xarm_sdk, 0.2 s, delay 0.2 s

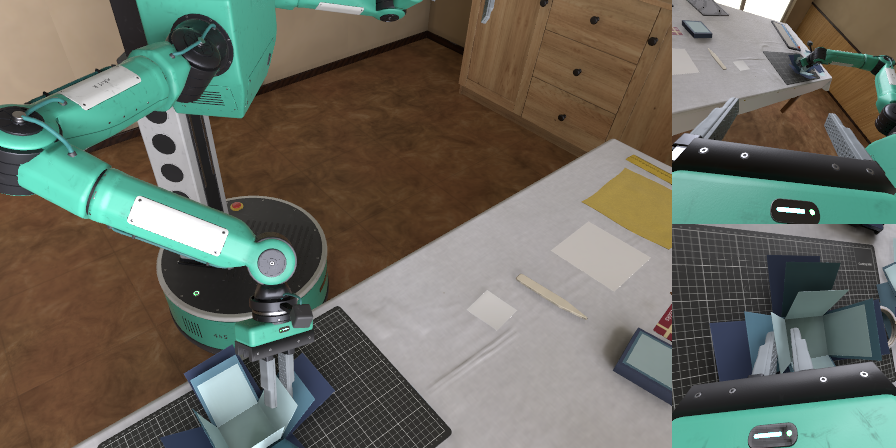R 370 -774 807, 13 -59 -80, -64 -66 39, 18. L 602 10 1109, -12 -93 -35, -93 -2 36, 110. Camera 525 -1132 1514, -13 72 -68, 99 16 -1
right.set_servo_cartesian([369.7, -773.6, 807.1, 154.1, -27.8, -31.5])
right.set_gripper_position(136)
left.set_servo_cartesian([601.9, 9.6, 1108.6, 134.2, -60.2, -47.2])
left.set_gripper_position(850)

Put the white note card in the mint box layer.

right.set_servo_cartesian([368.5, -768.5, 813.8, 154.2, -27.9, -31.6])
left.set_servo_cartesian([602.0, 9.7, 1108.6, 134.2, -60.4, -47.2])
